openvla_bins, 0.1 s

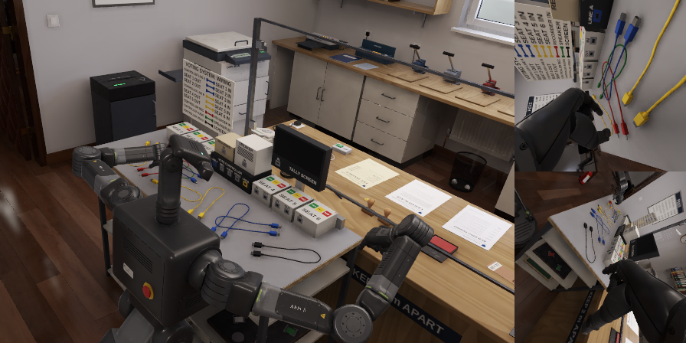R 364 262 1371, 16 71 68, -71 -40 58, 72, tips 15 -12 123, 15 106 124, 6 44 74, -10 40 66, -22 39 59. L -461 -32 2017, -67 37 64, -52 38 -76, 17, tips 15 -24 124, 15 -69 125, 6 -43 75, -10 -40 66, -21 -39 60. Base. Camera 1941, 9 -87 -49

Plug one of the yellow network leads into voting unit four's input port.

128 128 128 128 128 128 190 128 128 128 128 128 128 128 128 128 128 128 128 128 128 128 128 128 128 128 128 128 45 128 128 128 128 128 128 128 128 128 128 128 128 128 128 128 128 127 126
